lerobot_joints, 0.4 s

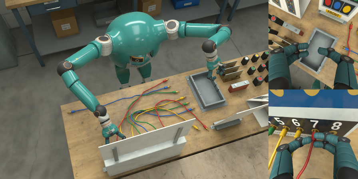R joints 134 85 -119 97 -111 21 -38, 707 -319 972, 80 19 -57, 20 -98 -4, 4, tips 0 -12 130, 12 10 131, -12 7 127. L joints 113 85 -49 110 -96 115 -20, 507 345 1094, 35 31 -88, 42 -89 -15, 22, tips 0 20 130, 12 -19 131, -12 -19 131. Torso joints 385. Base. Camera 1146 -378 2390, -47 16 -87, 31 95 0
{"right_j1.pos": 134.0, "right_j2.pos": 85.1, "right_j3.pos": -118.8, "right_j4.pos": 96.6, "right_j5.pos": -111.4, "right_j6.pos": 20.7, "right_j7.pos": -38.3, "right_grip.pos": 3, "right_thumb_x.pos": 0.0, "right_thumb_y.pos": -12.4, "right_thumb_z.pos": 130.2, "right_index_x.pos": 11.5, "right_index_y.pos": 9.5, "right_index_z.pos": 130.7, "right_middle_x.pos": -11.5, "right_middle_y.pos": 7.1, "right_middle_z.pos": 126.9, "left_j1.pos": 113.1, "left_j2.pos": 84.8, "left_j3.pos": -49.5, "left_j4.pos": 109.8, "left_j5.pos": -96.3, "left_j6.pos": 115.4, "left_j7.pos": -20.4, "left_grip.pos": 17, "left_thumb_x.pos": 0.0, "left_thumb_y.pos": 19.9, "left_thumb_z.pos": 129.8, "left_index_x.pos": 11.5, "left_index_y.pos": -18.8, "left_index_z.pos": 130.7, "left_middle_x.pos": -11.5, "left_middle_y.pos": -18.8, "left_middle_z.pos": 130.7, "t1.pos": 384.8, "forward.pos": 0.0, "left.pos": 0.0, "turn_left.pos": 0.0}

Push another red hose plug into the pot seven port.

{"right_j1.pos": 134.0, "right_j2.pos": 85.4, "right_j3.pos": -118.3, "right_j4.pos": 97.0, "right_j5.pos": -112.1, "right_j6.pos": 20.8, "right_j7.pos": -37.9, "right_grip.pos": 20, "right_thumb_x.pos": 0.0, "right_thumb_y.pos": -19.0, "right_thumb_z.pos": 130.2, "right_index_x.pos": 11.5, "right_index_y.pos": 16.5, "right_index_z.pos": 130.7, "right_middle_x.pos": -11.5, "right_middle_y.pos": 29.3, "right_middle_z.pos": 136.3, "left_j1.pos": 113.1, "left_j2.pos": 84.6, "left_j3.pos": -49.5, "left_j4.pos": 109.7, "left_j5.pos": -96.4, "left_j6.pos": 115.4, "left_j7.pos": -20.5, "left_grip.pos": 18, "left_thumb_x.pos": 0.0, "left_thumb_y.pos": 20.1, "left_thumb_z.pos": 129.8, "left_index_x.pos": 11.5, "left_index_y.pos": -19.5, "left_index_z.pos": 130.4, "left_middle_x.pos": -11.5, "left_middle_y.pos": -19.5, "left_middle_z.pos": 130.4, "t1.pos": 384.8, "forward.pos": 0.3, "left.pos": 0.1, "turn_left.pos": 0.1}
